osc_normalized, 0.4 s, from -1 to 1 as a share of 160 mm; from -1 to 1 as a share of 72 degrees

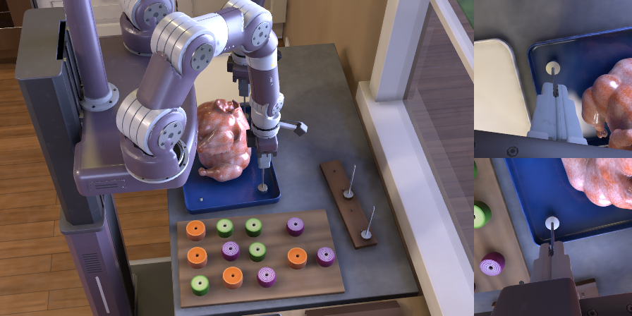R 320 16 932, 1 0 -100, 1 100 0, 4. L 304 287 933, 2 0 -100, -30 -96 -1, 4. Base. Camera 120 -1040 2195, 8 65 -76, 99 -12 0

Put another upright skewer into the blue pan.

[0.000, 0.000, 0.000, 0.000, 0.000, 0.000, 0.99, 0.021, 0.006, -0.001, 0.000, 0.000, 0.000, 1.00, 0.000, 0.000, 0.000]
